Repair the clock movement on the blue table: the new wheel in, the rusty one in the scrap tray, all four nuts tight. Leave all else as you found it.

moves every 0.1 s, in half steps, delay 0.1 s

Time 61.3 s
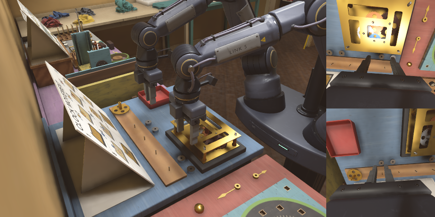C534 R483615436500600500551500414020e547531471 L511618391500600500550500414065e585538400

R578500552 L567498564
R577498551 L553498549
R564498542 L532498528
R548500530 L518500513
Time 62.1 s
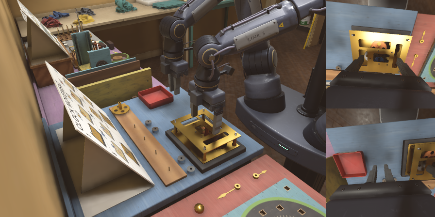C534 R503616450500600500551500414020e562523489 L524618403500600500550500414096e597530406

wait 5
R502498497
hold
hold
hold
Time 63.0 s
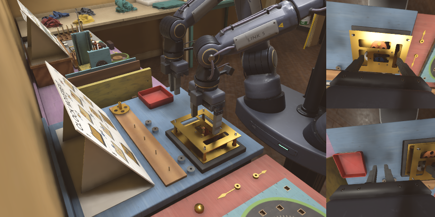C534 R503615450500600500551500414020e562523489 L524618403500600500550500414096e597530406

L502506501
L502516501
L503524500
L503524500
L503520500
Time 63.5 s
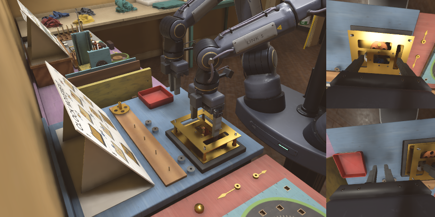C534 R503616450500600500551500414020e562523489 L524621404500600500550500414096e596531406

L503516500500500500460
L503510500500500500460
L503504500500500500460
hold
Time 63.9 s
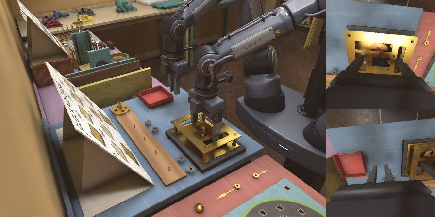C534 R503616450500600500551500414020e562523489 L524625403500600500550500414096e595531407

L503498500499500502460
L503498500499500502490
L503498500500500500490
L503498500500500500490
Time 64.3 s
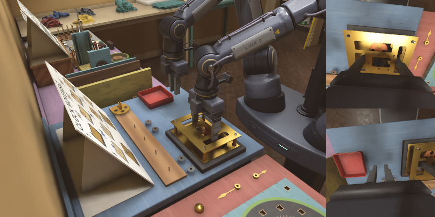C534 R503616450500600500551500414020e562523489 L524625403500600500550500414088e595531407

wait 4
L503496500
L503492500
L503484500
L502474501
L502468501
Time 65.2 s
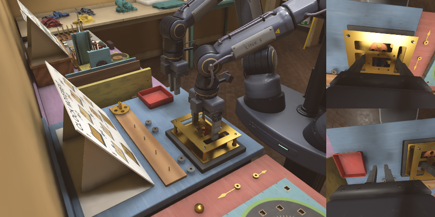C534 R503616450500600500551500414020e562523489 L525624403500600500550500414088e595531407

R504498498 L502464497
R507498488 L508466489
R512498469 L518468476
R521498438 L533480452
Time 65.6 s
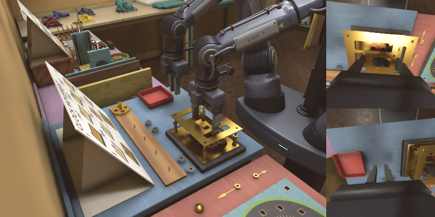C534 R504615449500600500551500414020e562523489 L525618403500600500550500414088e598530406

R530498408 L546490430
R538498384 L559496412
R543498373 L565496404
R545498364e499510410 L570496395e546482454
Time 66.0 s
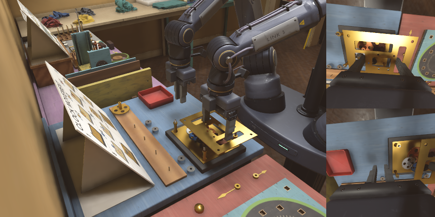C534 R509615432500600500551500414020e561523480 L533615390500600500550500414088e605525398

R541498369500502500500 L567496398
R540498378 L569496396
R536500397 L566498400
R526508425 L562496409
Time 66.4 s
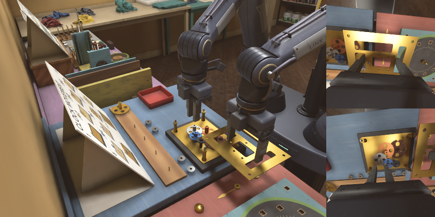C534 R517615405500600501550501413020e561526462 L547615368500600500550500414088e615522388

R516518455 L554496423
R506520482 L536496447
R502518497 L524496468
R500512503 L509496487
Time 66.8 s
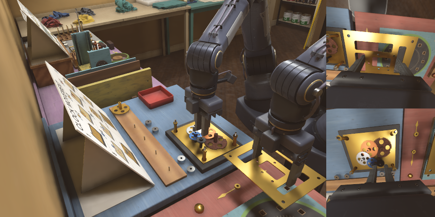C534 R521618393500600501550500413020e561529454 L558615351500600500550500414088e622521381

R500506503
L502496501
hold
hold
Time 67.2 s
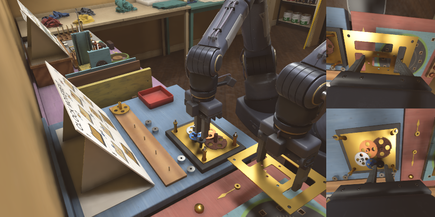C534 R521620393500600500550500413020e561530453 L559615349500600500550500414088e622521380

hold
hold
hold
R499498504 L500496503
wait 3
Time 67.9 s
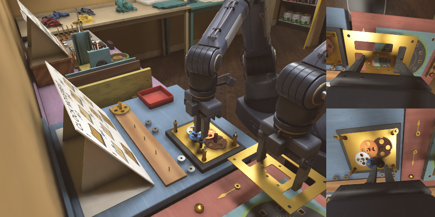C534 R521620394500600500550500413020e561530453 L559615349500600500550500414088e623521380

R503510502 L500498503
R505520504
R503524502
R502520501
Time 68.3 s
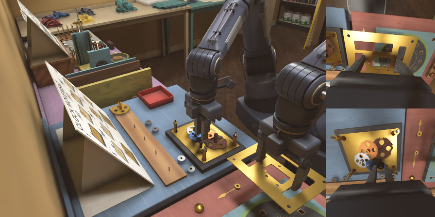C534 R521623394500600500550500413020e561530453 L559616350500600500550500414088e622521380

R502512501
hold
hold
R500498503499500502480
